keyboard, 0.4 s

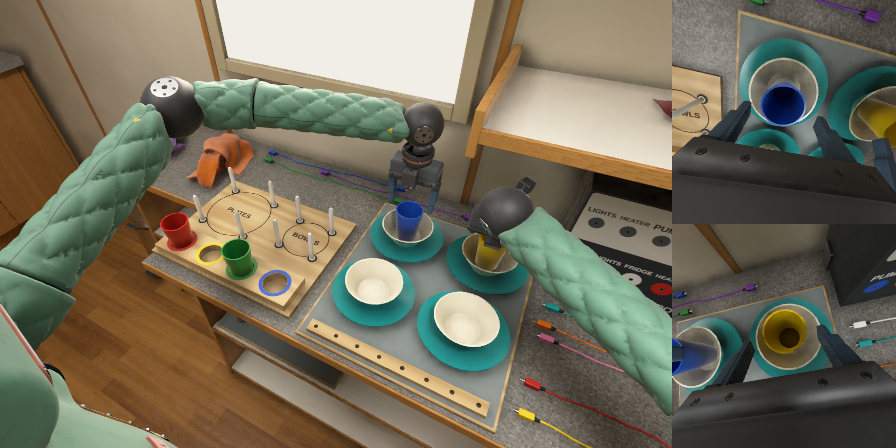R 336 621 602, 29 81 52, 87 0 -49, 88. L 165 616 716, 0 100 0, 87 0 -49, 88. Base. Camera 765, -2 69 72, 100 3 0

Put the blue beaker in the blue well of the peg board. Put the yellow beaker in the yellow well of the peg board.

R> a2 r1 w1 L> a2 w1
